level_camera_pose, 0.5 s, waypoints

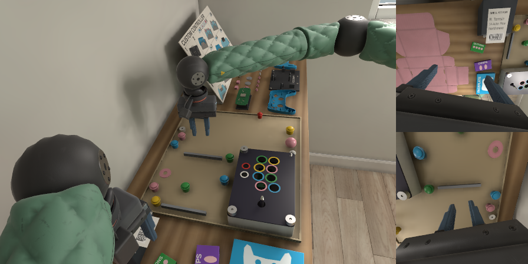R -54 556 652, 0 100 -1, -99 0 11, 31. L -158 404 177, 0 100 0, 53 0 85, 110. Base. Camera 1447, -7 65 76, 99 11 0
R486639413500600499401500511031 L461601294500600500553500585110 B500500500

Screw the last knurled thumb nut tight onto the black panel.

R472643435499600500425500434031
